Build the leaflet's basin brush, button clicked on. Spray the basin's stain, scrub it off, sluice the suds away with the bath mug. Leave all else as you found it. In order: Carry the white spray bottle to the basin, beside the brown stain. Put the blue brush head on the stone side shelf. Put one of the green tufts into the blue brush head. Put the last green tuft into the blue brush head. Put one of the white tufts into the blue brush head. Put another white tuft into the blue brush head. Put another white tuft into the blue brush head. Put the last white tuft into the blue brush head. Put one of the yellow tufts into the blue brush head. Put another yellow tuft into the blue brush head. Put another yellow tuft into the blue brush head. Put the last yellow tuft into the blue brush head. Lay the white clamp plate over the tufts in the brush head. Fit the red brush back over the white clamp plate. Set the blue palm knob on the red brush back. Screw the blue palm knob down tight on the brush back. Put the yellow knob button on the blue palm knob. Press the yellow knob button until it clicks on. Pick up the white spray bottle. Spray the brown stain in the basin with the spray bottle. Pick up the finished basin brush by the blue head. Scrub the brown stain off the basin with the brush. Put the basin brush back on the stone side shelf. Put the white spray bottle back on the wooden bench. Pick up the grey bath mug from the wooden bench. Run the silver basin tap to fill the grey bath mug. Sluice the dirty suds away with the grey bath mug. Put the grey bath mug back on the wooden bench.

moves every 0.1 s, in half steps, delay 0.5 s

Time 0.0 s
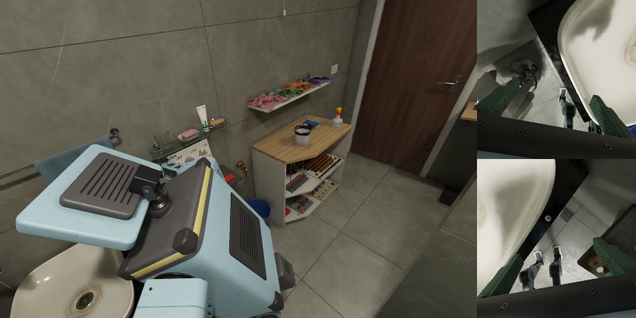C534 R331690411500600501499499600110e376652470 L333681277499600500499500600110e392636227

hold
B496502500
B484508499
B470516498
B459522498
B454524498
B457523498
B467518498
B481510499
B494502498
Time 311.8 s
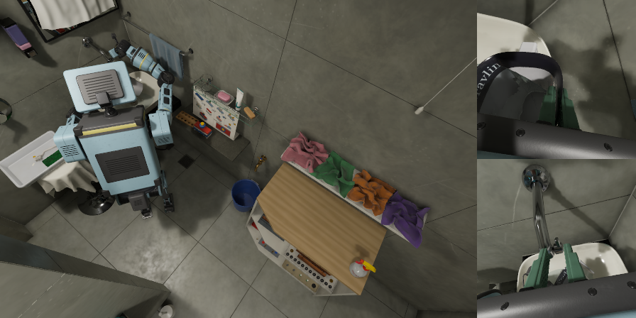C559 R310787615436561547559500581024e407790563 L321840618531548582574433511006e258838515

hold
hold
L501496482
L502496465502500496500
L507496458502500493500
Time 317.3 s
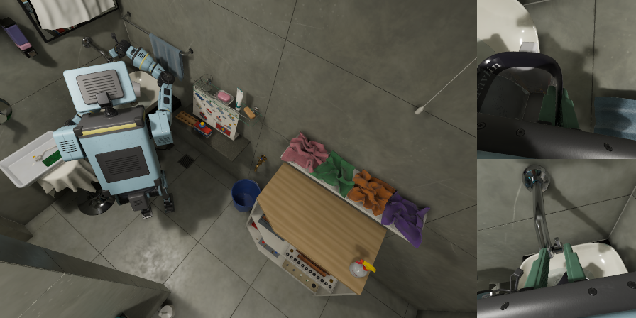C559 R310787615436561547559500581024e407790563 L315841606547525585538408505005e249856499

L538500513501500489500
L532500520503500487500
L524502527501500486500
L514502533503500485500
L505502537503500482500
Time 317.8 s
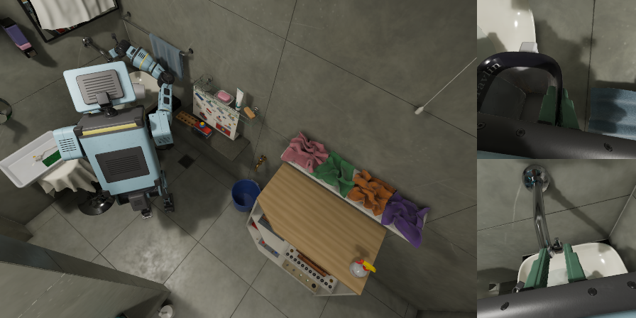C559 R310787615436561547559500581024e407790563 L325841603549519585531405504005e256862498

L500502541503500482500
L497502538503500485500
L499502521501500492500
L499500508
hold
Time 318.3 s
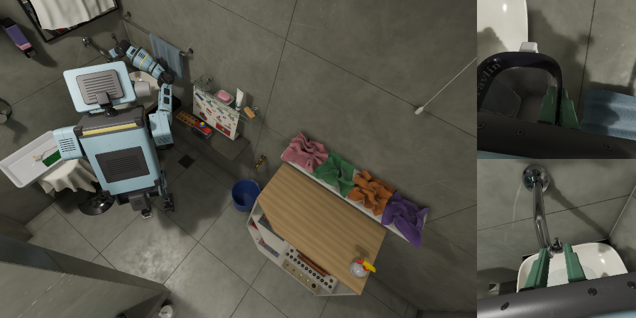C559 R310787615436561547559500581024e407790563 L331842610551511585517402502005e264863502

hold
hold
hold
R501500502
hold
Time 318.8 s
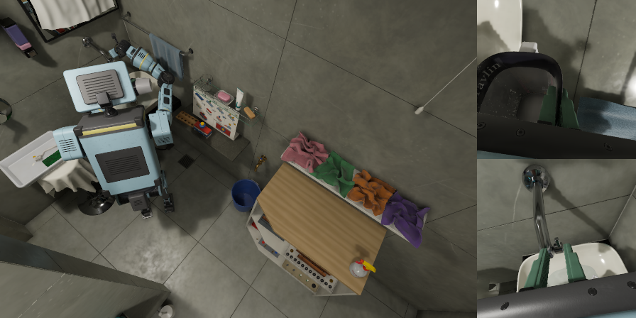C559 R310787615436561547559500581024e407790563 L330842616552506585510401501005e266861504

hold
hold
hold
hold
L499494498504504502500
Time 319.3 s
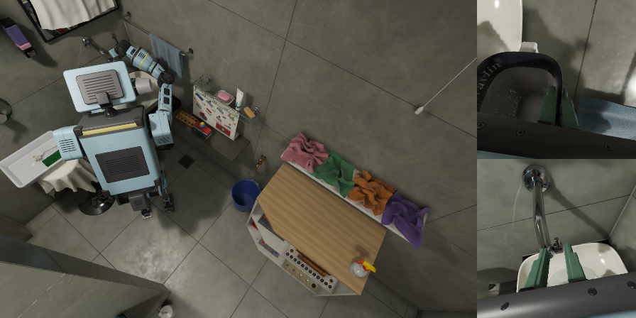C559 R310787616436561547559500581024e407790563 L330842616552506585511401501005e266861504

L497488493508508507500
L493478469512514521500
L492470442516520536500e415450494
R499500498 L491466425518522545500e404434490
R500504500498498501500 L490466421519524546500e405424487
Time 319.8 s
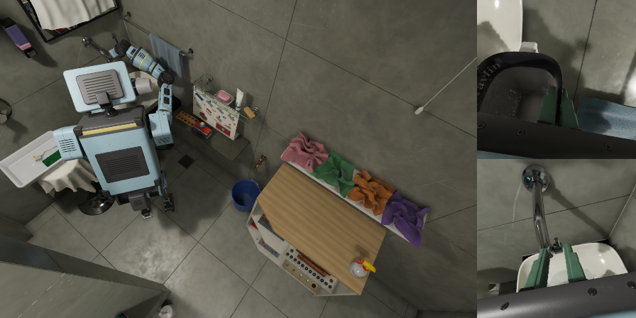C559 R310787616436561547559500581024e407790563 L331842616553506585511401500005e265860504

R512518506492486506500 L490466421521526548500e413416485
R522536508486474511500 L490466421519526549500
R522560492486470514500 L491464422519526549500
R514582470489470514500 L490466421519526549500
R508586452493476513500 L487466420519524549500
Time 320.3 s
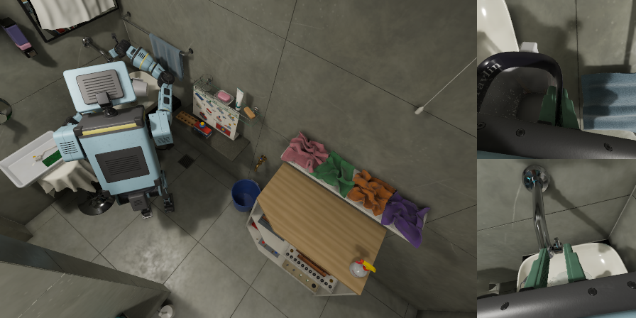C559 R310787615436561546559500581024e407790563 L328834601563513576540410482005e244847502

R506582444496486511500 L487464420519524549500
R512580442498492507500e556558490 L487464420518526547500
R517580442501496504500 L485464422519526549500
R526580446504500505500 L485464422521526548500
R534578449505502503500 L485466422519526549500e479432471
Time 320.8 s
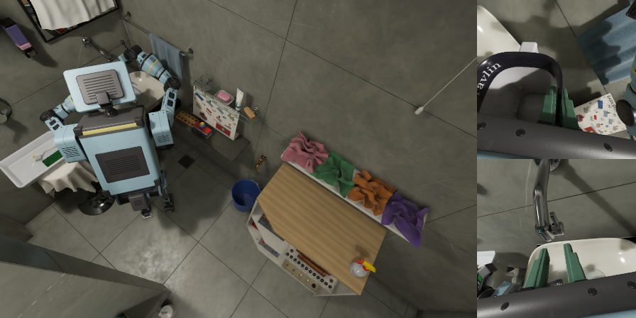C559 R314804611421556523537515592024e417808565 L325826580569531565568441456005e227824497

R546576455507504502500 L484466423519524549500e486432473
R555572460508506501500 L485464425519524549500e491436476
R564570468510508500500 L487468433517522543500e494450479
R571564476510510500500 L488474448515518534500e495460481
R578560485509512498500 L493486469508510519500
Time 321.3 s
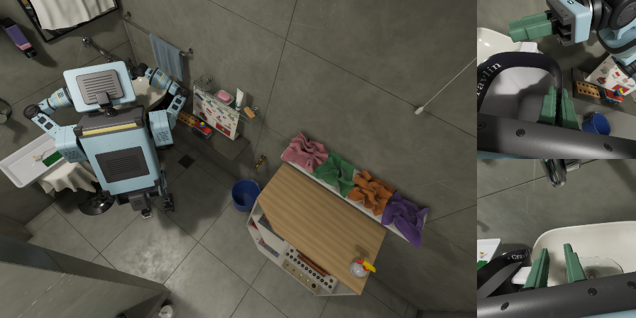C559 R320826595417552522534514593024e433823560 L321817559565550557572483433005e220805490

R581556491509512498500 L497496490503504507500
R573546495509510498500 L500498500
R562538496509508498500
R534520498
hold
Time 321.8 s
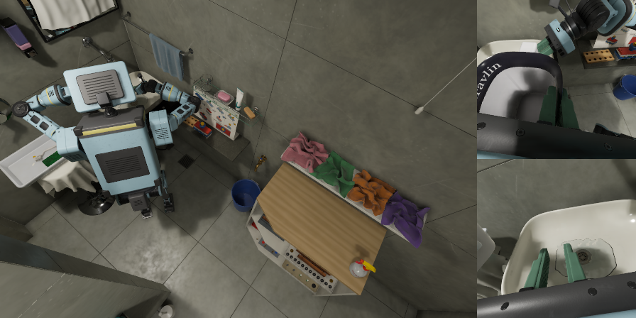C559 R338844587420549534542506591024e454832549 L318810543555563555560515422005e218793484

R500500500
hold
R500500500
hold
hold
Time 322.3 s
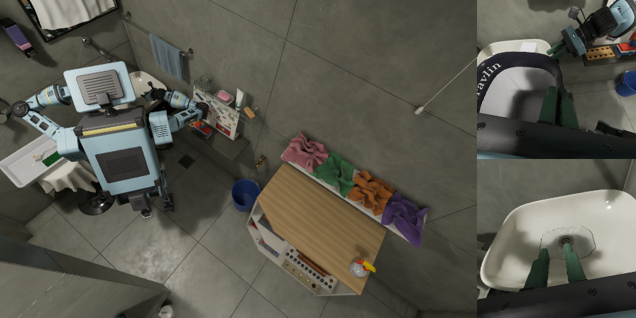C559 R351851586422548541547500588024e466832540 L318810543555563555560516421005e218793484

hold
hold
hold
hold
hold
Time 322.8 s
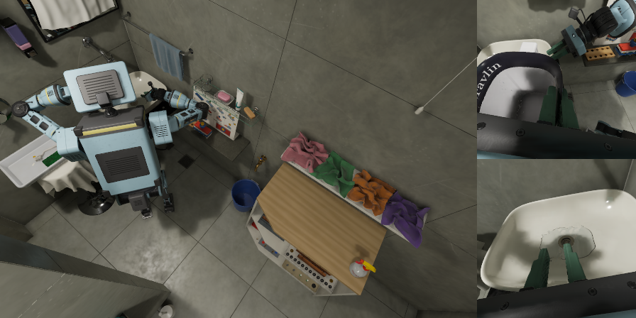C559 R351851586422548541547500588024e466832540 L318810544555563555560516421005e218793484

hold
hold
hold
hold
hold
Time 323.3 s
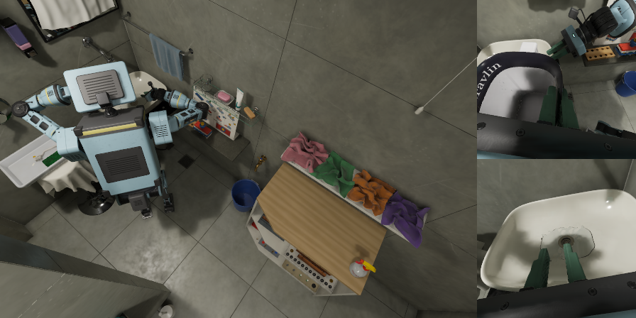C559 R351851586422548541547500588024e465832540 L318810544555563555560516421005e218793484

hold
hold
hold
hold
hold
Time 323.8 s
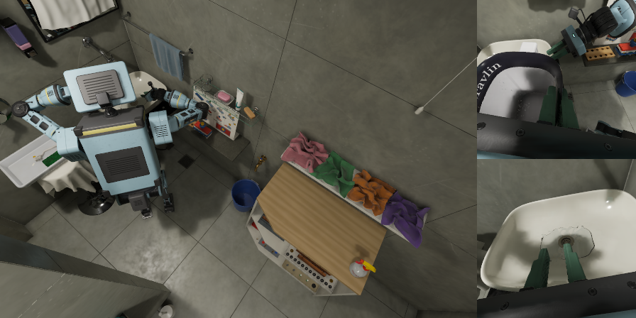C559 R351851586422548541547500588024e465832540 L318810544555563555560516421005e218793484

hold
hold
hold
hold
hold
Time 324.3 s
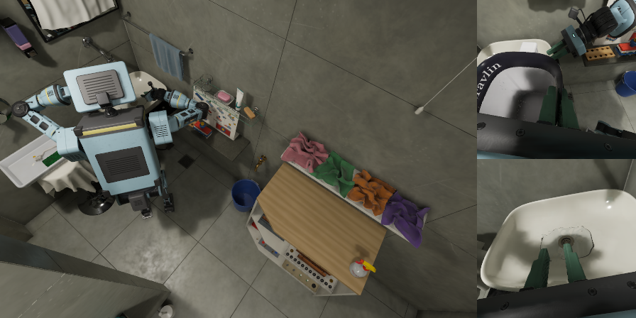C559 R351851586422548541547500588024e465832540 L318810544555563555560516421005e218793484

hold
hold
hold
hold
hold
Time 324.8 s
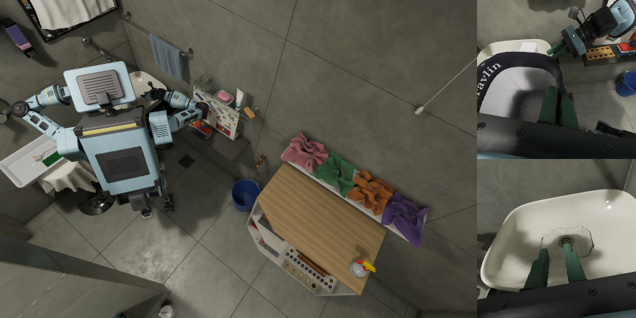C559 R351851586422548541547500588024e465832540 L318810544555563555560516421005e218793484

hold
hold
hold
hold
hold
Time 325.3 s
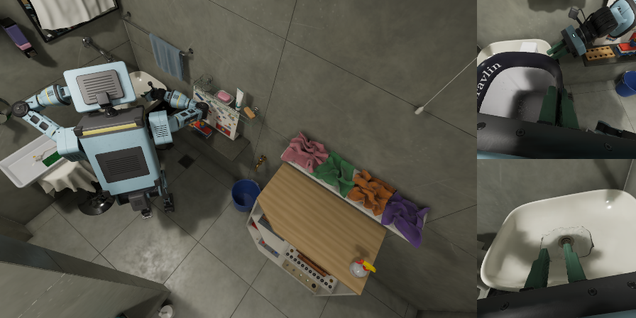C559 R351851586422548541547500588024e465832540 L318810544555563555560516421005e218793484

hold
hold
hold
hold
hold
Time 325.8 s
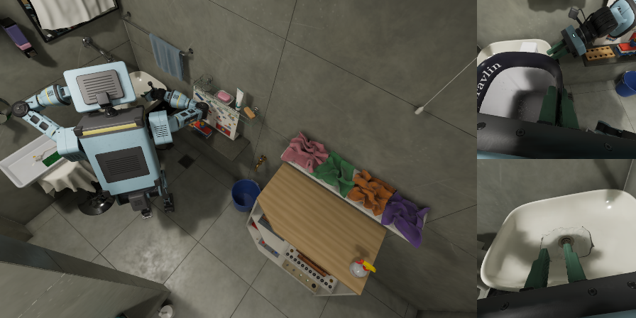C559 R351851586422548541547500588024e465832540 L318810544555563555560516421005e218793484

hold
hold
hold
hold
B499499499
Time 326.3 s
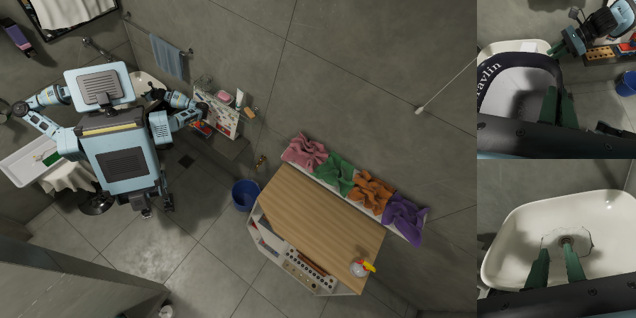C559 R351851586422548541547500588024e465832540 L318810544555563555560516421005e218793484

B497497496
B494494493
B491491488
B488487484
B485484480
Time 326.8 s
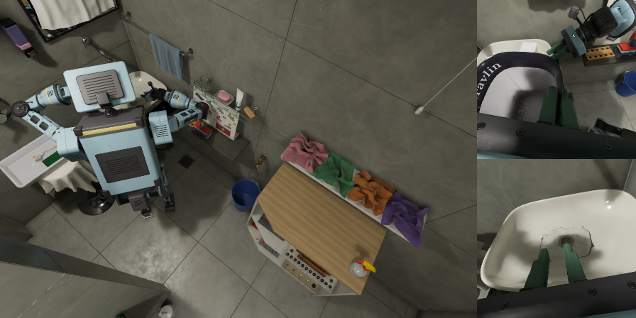C559 R351851586422548541547500588024e466832539 L318810544555563555560516421005e218793484

B482481477
B479479473
B477476470
B474474467
B472471463
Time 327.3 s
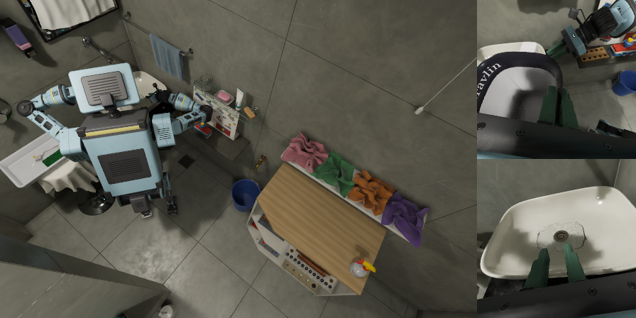C559 R364851583425548544551500586024e477832531 L329810542557563552556516419005e227793487

B470469461
B468468459
B466467457
B465465455
B464464453
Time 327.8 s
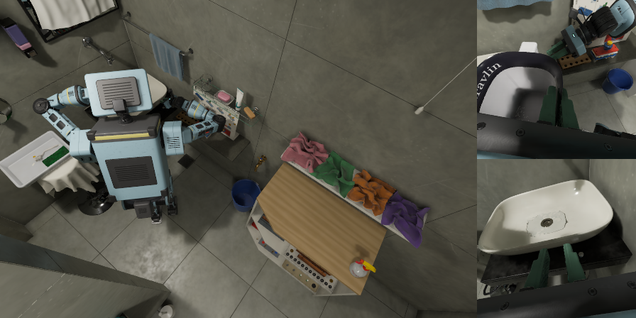C559 R397851572430548553561500579024e502832507 L357810535563563545546516413005e249793493

B462463452
B462463452
B462462451
B462462451
B462462451
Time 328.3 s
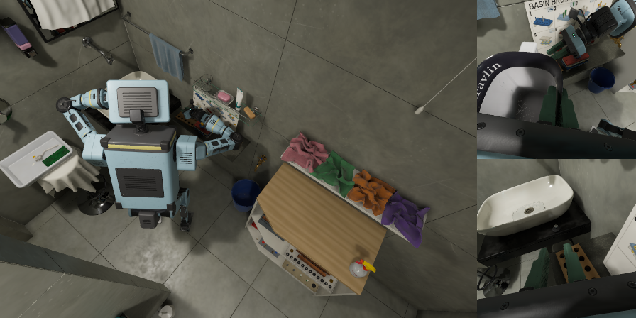C559 R439851550440548564573500568024e533832468 L394810521570563534531516406005e281793497

B462463452
B463464453
B464464454
B466466456
B467467458
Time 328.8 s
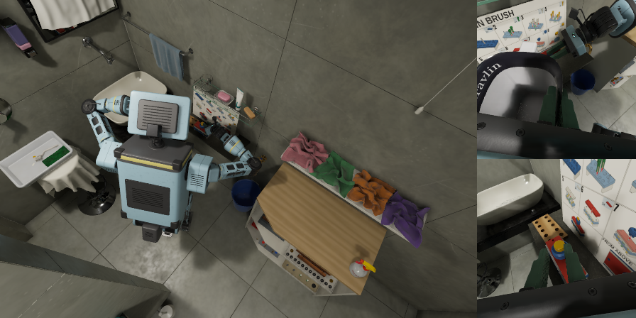C559 R482851518453548574584500554024e559832421 L432810497575563520513516402005e316793495

B469469460
B471471463
B473473466
B476475468
B478477471
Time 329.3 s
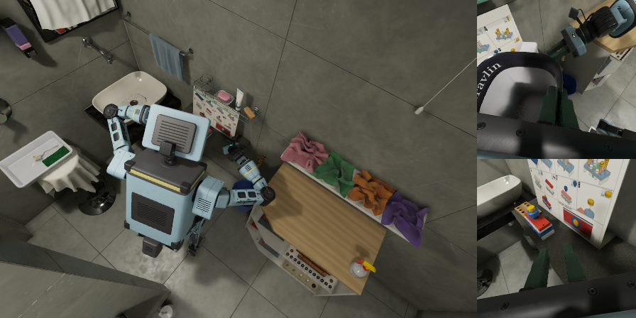C559 R515851482466548581592500539024e574832373 L463810470577563508496516401005e348793487

B481480475
B484483479
B487487483
B490490487
B493492491
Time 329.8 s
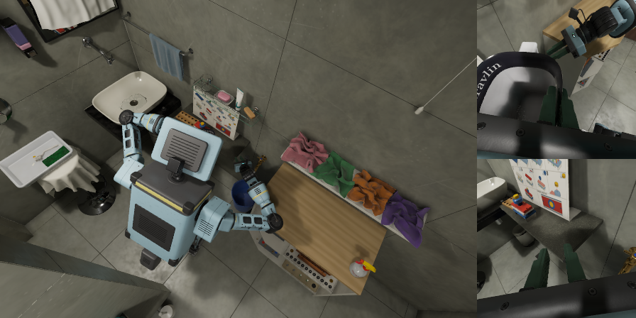C559 R536851451476548584596500527024e581832336 L482810446577563498484516403005e371793478

B496495494
hold
B500498500
B501495500
B501492500
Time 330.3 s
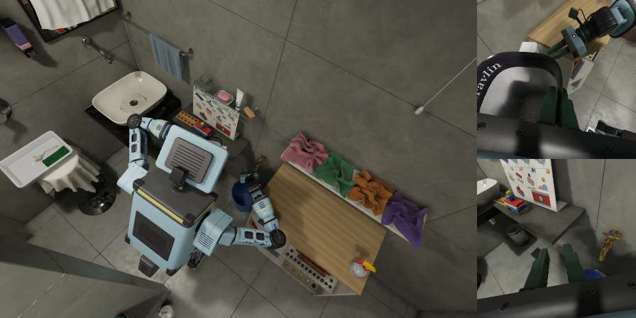C559 R544851436481548586598500521024e582832318 L490810434577563493478516404005e381793472

B501489499
B501486499
B502483499
B502480499
B503478498
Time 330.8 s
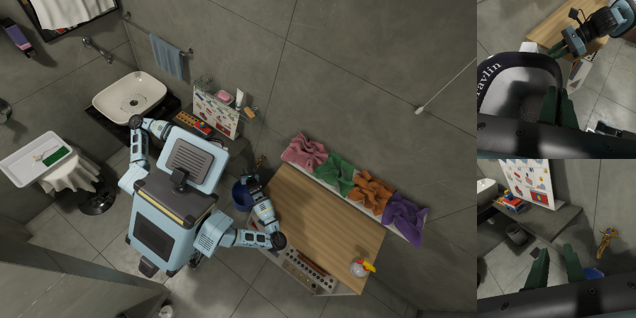C559 R546851435482548586598500521024e584832316 L492810433577563493478516404005e383793471

B503476498
B503474498
B503472498
B503469498
B504467498
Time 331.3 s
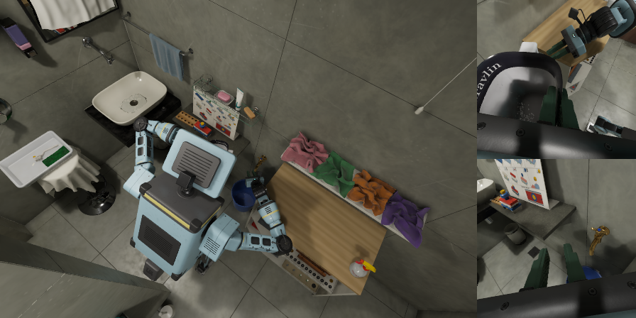C559 R555851430482548586598500520024e592832311 L502810428577563492477516404005e393793467

B504466498
B504465498
B504463498
B504462497
B504461497
